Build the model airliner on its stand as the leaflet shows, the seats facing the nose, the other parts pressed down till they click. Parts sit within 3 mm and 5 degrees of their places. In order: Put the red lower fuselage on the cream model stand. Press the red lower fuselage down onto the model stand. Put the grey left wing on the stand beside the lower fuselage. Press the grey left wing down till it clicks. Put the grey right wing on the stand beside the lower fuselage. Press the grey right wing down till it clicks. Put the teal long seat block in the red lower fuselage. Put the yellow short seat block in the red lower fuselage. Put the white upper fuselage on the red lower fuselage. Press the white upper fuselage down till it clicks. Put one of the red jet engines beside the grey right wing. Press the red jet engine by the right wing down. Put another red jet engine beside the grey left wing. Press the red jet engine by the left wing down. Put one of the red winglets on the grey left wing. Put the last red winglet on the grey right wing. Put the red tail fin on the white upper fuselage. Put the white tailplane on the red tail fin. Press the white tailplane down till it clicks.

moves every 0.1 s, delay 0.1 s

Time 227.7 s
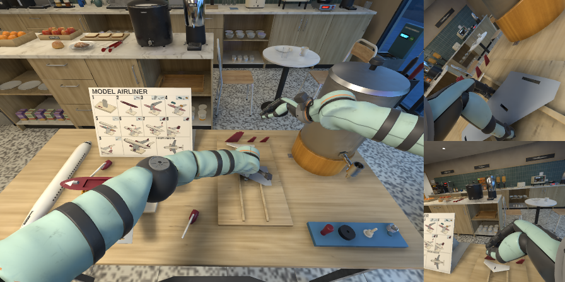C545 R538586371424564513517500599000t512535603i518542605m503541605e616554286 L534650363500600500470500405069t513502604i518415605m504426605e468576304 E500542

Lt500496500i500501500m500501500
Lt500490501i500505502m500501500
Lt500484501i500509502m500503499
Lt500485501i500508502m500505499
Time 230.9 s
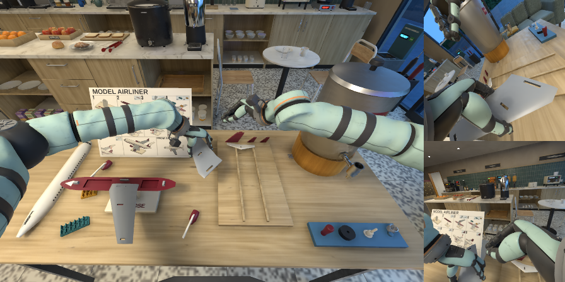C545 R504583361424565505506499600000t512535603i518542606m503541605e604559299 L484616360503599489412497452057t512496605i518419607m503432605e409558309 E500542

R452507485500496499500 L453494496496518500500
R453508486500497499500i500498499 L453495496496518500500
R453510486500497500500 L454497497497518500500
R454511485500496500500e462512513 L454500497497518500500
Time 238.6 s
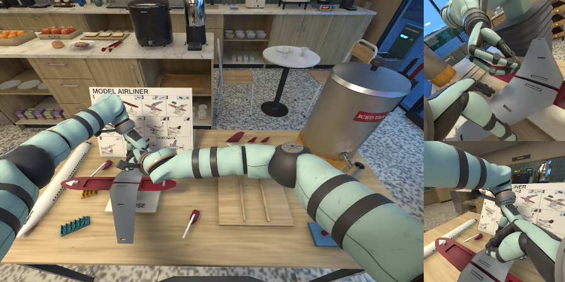C545 R430614339427567487483500599000t512535604i518542606m504541605e538572310 L432626357487597479406494533080t513508604i517415606m504413605e407570306 E500542

L503475501
L503476501
L502480501
L502488500
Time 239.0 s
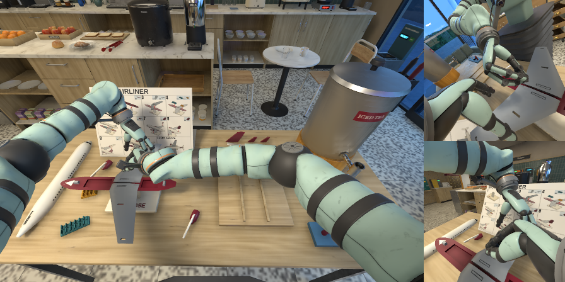C545 R430614339427567487483500599000t512535604i518542606m504541605e538572310 L433615358487597479406494533080t513508604i517414605m504413605e406566306 E500542

hold
hold
hold
B500502500
B499507500
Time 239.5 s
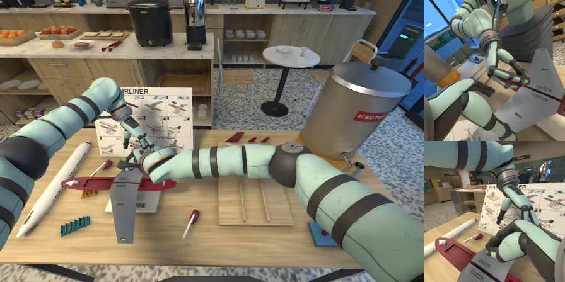C545 R430614339427567487483500599000t512535604i518542606m504541605e538572310 L433615358487597479406495533080t513508604i517414605m504413605e406565307 E500542

B498515500
B498523501
B497530501
B496537501
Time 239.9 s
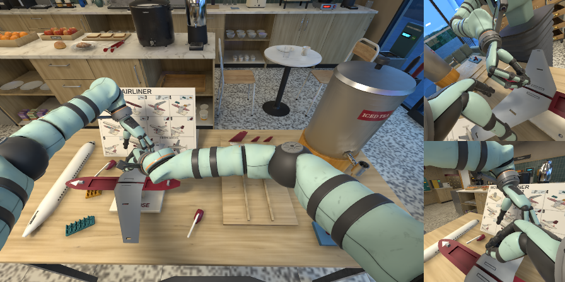C545 R429614339427567487483500599000t512535604i518542606m504541605e534572310 L433614358487597479406494533080t513508604i517414605m504413605e403565306 E500542

Rt501503499 B496544501
B496549501
B495555501
B494559502
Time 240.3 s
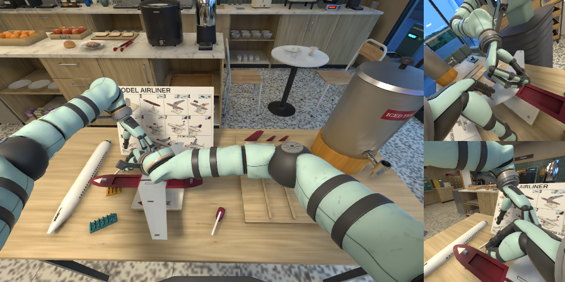C545 R429614339427567487483500599000t512535604i518542606m504541605e534572310 L433615358487597479406494533080t513508604i517414605m504413605e402565306 E500542

B494563502
Rt500502499 B494565502
B493567502
B493568501
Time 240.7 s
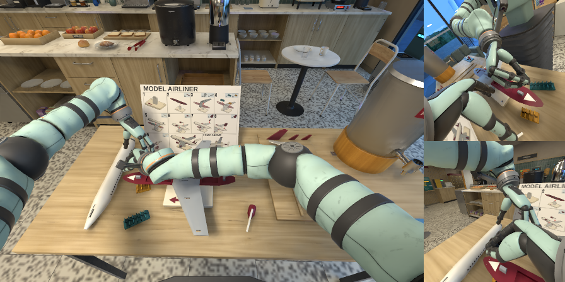C545 R430614339427567487483500599000t512535604i518542606m504541605e538572310 L433615358487597479406495533080t513508604i517414605m504413605e406565307 E500542

B494568501
B494567502
B493565502
B493563502
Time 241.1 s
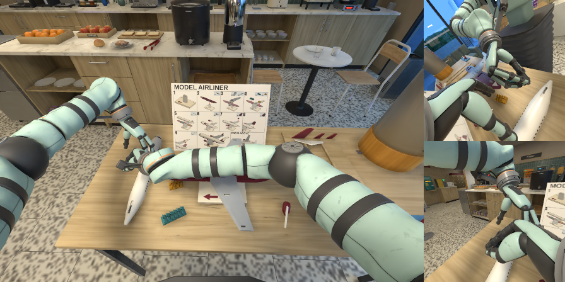C545 R430614339427567487483500599000t512535603i518542606m504541605e535572310 L433615358487597479406495533080t513508604i517414605m504413605e403565306 E500542

B494559502
B495554501
B496548501
B496543501
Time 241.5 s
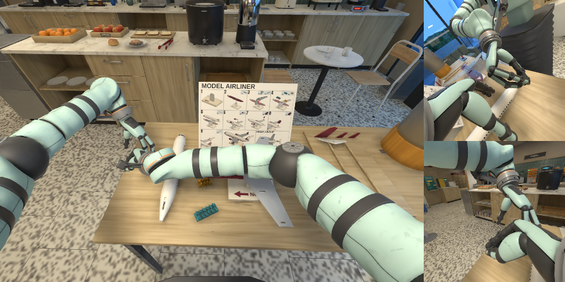C545 R430614339427567488483500599000t512535603i518542606m504541605e540572311 L434615358487597479406495533080t513508604i517414605m504413605e408565307 E500542

B496536501
B497529501
B498522501
B499514500
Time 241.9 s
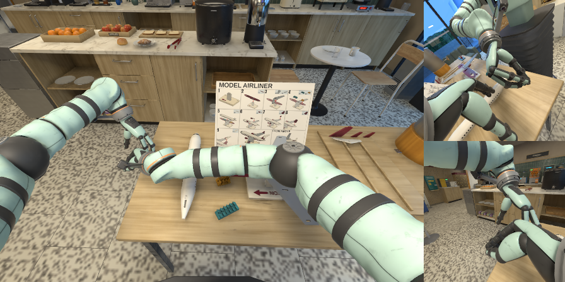C545 R431614339427567488483500599000t512535603i518542606m504541605e539572311 L434615358487597479406495533080t513508604i517414605m504413605e407565307 E500542

B499506500
hold
hold
hold
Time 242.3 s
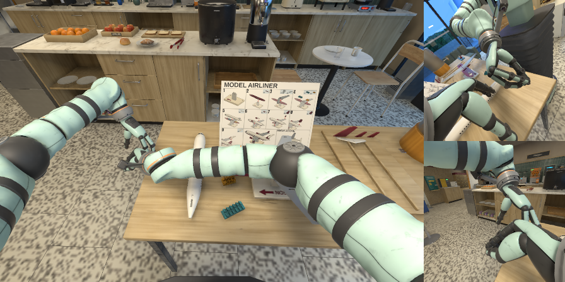C545 R431614339427567487484500599000t512535603i518542606m504541605e540572311 L434615358487597479406495533080t513508604i517414605m504413605e407565307 E500542

hold
hold
Rt501503499
hold
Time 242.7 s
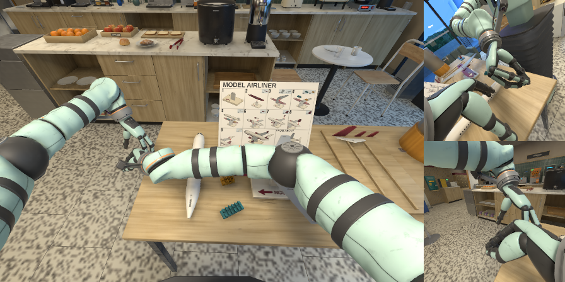C545 R430614339427567487483500599000t512535603i518542606m504541605e538572310 L433615358487597479406495533080t513508604i517414605m504413605e406565307 E500542

hold
R505488499500501500500 Lt500494500i500503500m500505500
R510479499500502500500 Lt500489500i500508500m500510500
R521476500500502500500 Lt500488500i500511500m500512500
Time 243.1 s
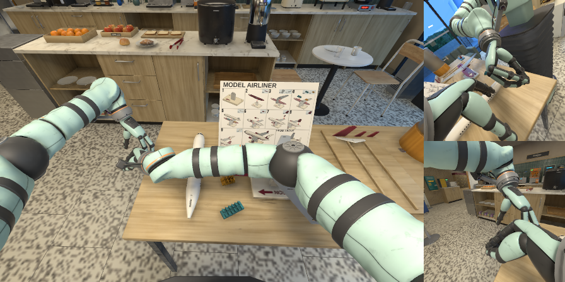C545 R431611339427567488485500599000t512535603i518542606m504541605e540570312 L433615358487597479406495533075t513504605i517417606m504416605e406565307 E500542

R533475501500503501500e532488509 L502498497t500489500i500510500m500512500
R543478502500503501500e541488508 L510496494502503499500t500494500i500509500m500505500
R550482502500503500500e547489505 L519495490503506499500t500495500i500504500m500505500
R553486502500503500500e550491500 L528497485504509498500i501503500m500504500
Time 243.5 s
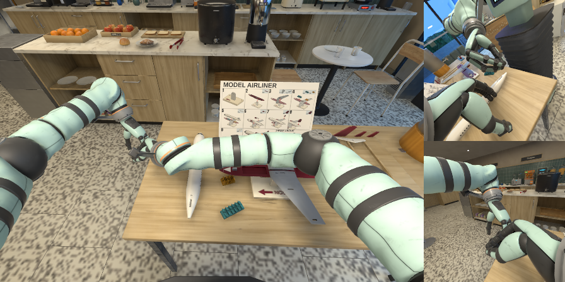C545 R444602340426567492489500599000t512535603i518542606m504541605e553567314 L435614357487597481406495535052t513493605i517428606m504428605e405565306 E500542

R554489503500502500500e550492496 L536500481505510497500t500494500i500502500m500502500
R555491503499502500500e551492492 L542503479505511496500t501483498i500510499m500505499
R555494502499503501500e550492489 L545506477504512496500t500497500i500502500m500502500
R555495503500503501500 L547507477504511496500t500505500i500498500m499500500
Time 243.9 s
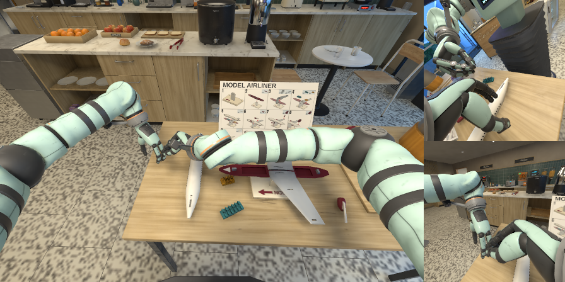C545 R470597342425566495494500600000t512535603i518542606m504541605e580563312 L452616349489599491414495550035t513482604i517435605m504432605e404571304 E500542

R555497503500503500500 L548508477504511495500m500498500
R555498503500503500500 L547508478504512495500
R555499503500503500500e544487474 L546510477504511495500
R555500503499503500500e540484472 L546511477504511495500
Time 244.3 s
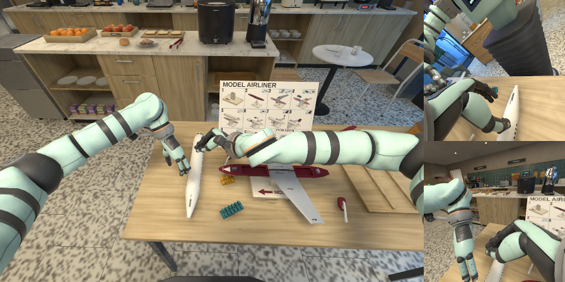C545 R491596344425566499498500600000t512535603i518542606m504541605e596560304 L471619341493600498422496563045t513489604i518431605m504431605e409575305 E500542

R554501502499502500500e536486470 L545512478504511494500
R554502503500502500500e534485468 L544514478503511494500
R554503503500503500500e529484468 L543515479503512494500
R553504503500503500500e525486468 L541516481504512494500
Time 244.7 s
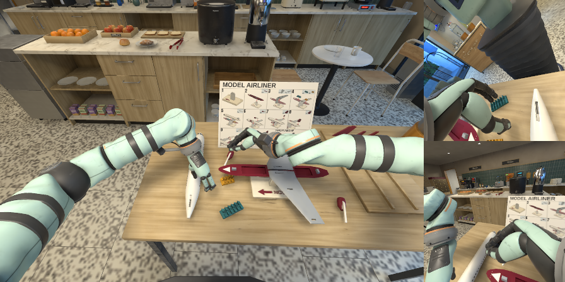C545 R515597346424565502502500600000t512535603i518542606m504541605e613554291 L491625332501600504434498575046t513490604i517431605m504431605e420584306 E500542

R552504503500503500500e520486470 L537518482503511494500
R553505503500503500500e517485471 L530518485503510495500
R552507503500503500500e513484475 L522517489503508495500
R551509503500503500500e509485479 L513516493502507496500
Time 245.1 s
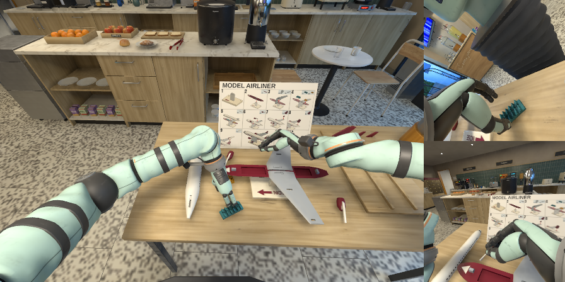C545 R539600348424565506507500600000t512535603i518542606m504541605e623548277 L508634325510599507448499586046t513490604i517431605m504431605e433591304 E500542

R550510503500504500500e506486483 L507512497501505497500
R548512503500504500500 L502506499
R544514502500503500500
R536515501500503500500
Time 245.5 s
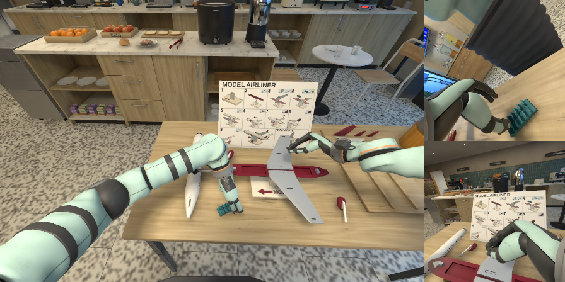C545 R562605350424564510513500599000t512535603i518542606m504541605e626541268 L513639323515599507455500589046t513490604i518431605m504431605e438594302 E500542

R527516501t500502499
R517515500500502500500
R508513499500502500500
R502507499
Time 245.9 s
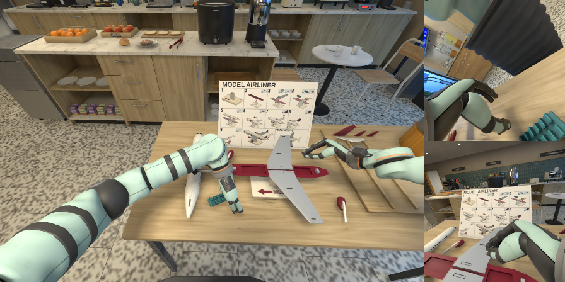C545 R575612351424564512516500599000t512535603i518542606m504541605e627544267 L512639324515599508455500589046t513490604i518431605m504431605e438594302 E500542

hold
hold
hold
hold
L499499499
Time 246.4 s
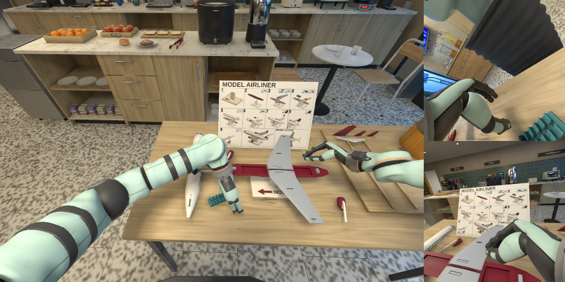C545 R576614351424564513517500599000t512535603i518542605m504541605e627545267 L512639324515599508455500589046t513490604i518431605m504431605e438594302 E500542

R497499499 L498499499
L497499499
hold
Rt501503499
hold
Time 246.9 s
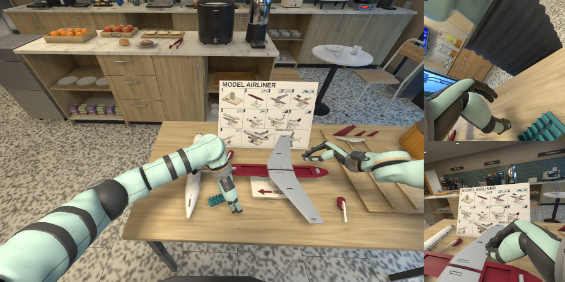C545 R575614351424564513517500599000t512535603i518542606m504541605e627546267 L512640324515599508455500589046t513490604i518431605m504431605e437594302 E500542

L499497500500501500500
L496493503
L492490507501502500500
L486491513501503499500
L482494517500503499500
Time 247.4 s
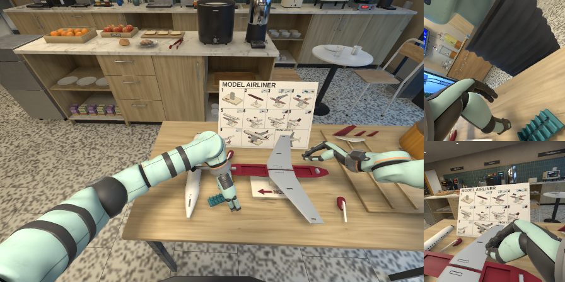C545 R575614351424564513517500599000t512535603i518542606m504541605e627546267 L510637325515599508456500590046t513490604i517431605m504431605e437592303 E500542

L483498516500503500500
L486503513500503500500
L491506509
L496506504501501500500
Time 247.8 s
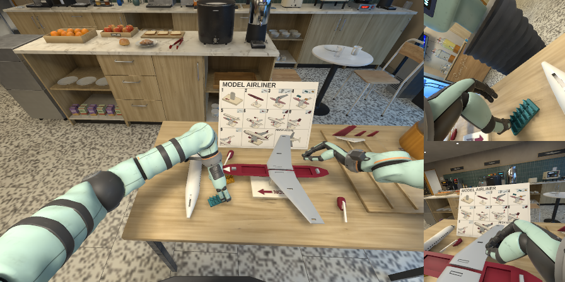C545 R575614351424564513517500599000t512535603i518542606m504541605e627546267 L504637333517598507461500592046t513490604i517431605m504431605e436590305 E500542

L499503500
L499500499
hold
hold
L500508500500500501500
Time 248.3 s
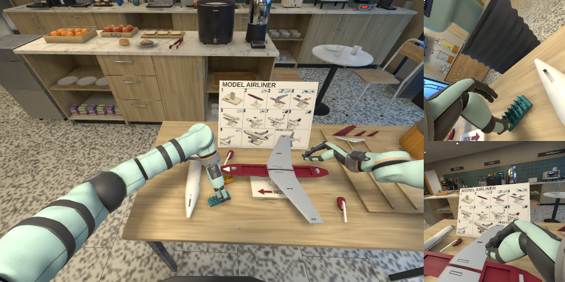C545 R575614351424564513517500599000t512535603i518542606m504541605e627546267 L503639334517598507461500592046t513490604i517431605m504431605e436590305 E500542

L501517500
L501519500
L501517500
L500514499
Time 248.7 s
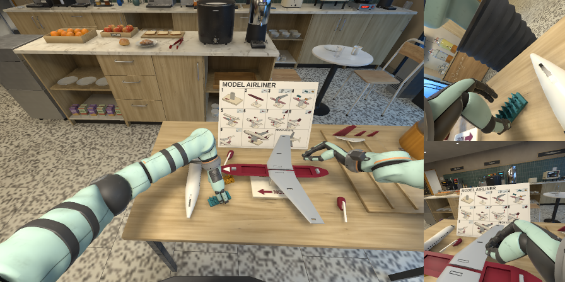C545 R575614351424564513517500599000t512535603i518542606m504541605e627546267 L503646334516599507462500592046t513490604i518431605m504431605e440592303 E500542

L500510499
L500506499
L500503499
hold
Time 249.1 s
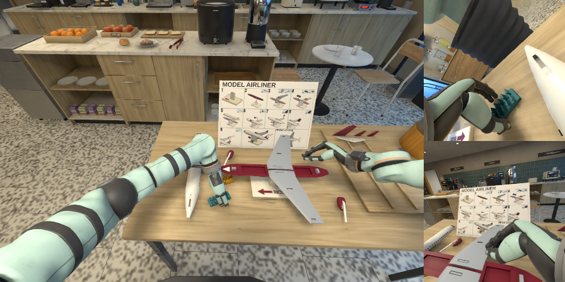C545 R575614351424564513517500599000t512535603i518542606m504541605e627546267 L504651335516599507462500592046t513490604i517431605m504431605e443593302 E500542

hold
hold
Lt500494500i500505500m500504500
hold
Li500505500m500504500
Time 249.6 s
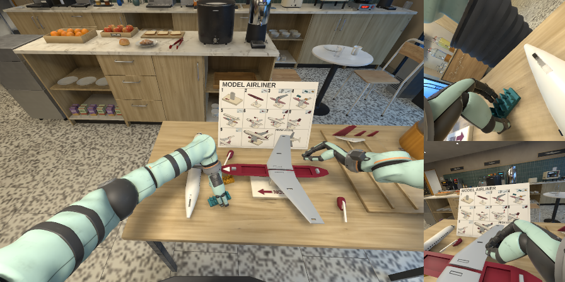C545 R575614351424564513517500599000t512535603i518542606m504541605e627546267 L504652335516599507462499592042t513488604i517433606m504433605e443593302 E500542

Lt500496500i500505500m500504500
Lt500496500i500505500m500504500
Li500506500m500504500
Lt500496500i500506500m500504500
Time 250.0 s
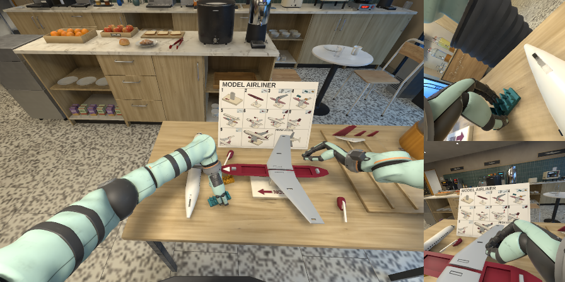C545 R575614351424564513517500599000t512535603i518542606m504541605e627546267 L504652335516599507461499592030t513482604i517440606m504438605e443593302 E500542

Lt499496500i500506500m500504500
Lt500501500i500501500m500504501
Lt500501500m500504501
Lm500502500
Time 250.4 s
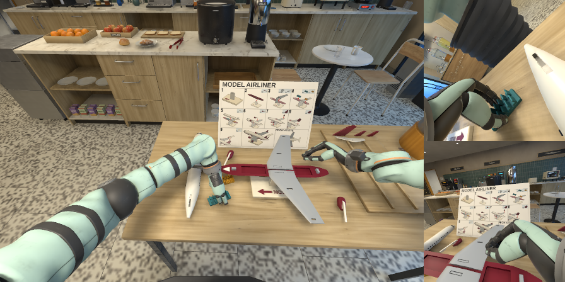C545 R575614351424564513517500599000t512535603i518542606m504541605e627546267 L504652335516599507461499592028t513483605i518443606m504442606e443593302 E500542

Lt500493499i500506499m500500499
Lt500489498i500508498m500501499
Lt501487498i500509498m500502499
L499498499
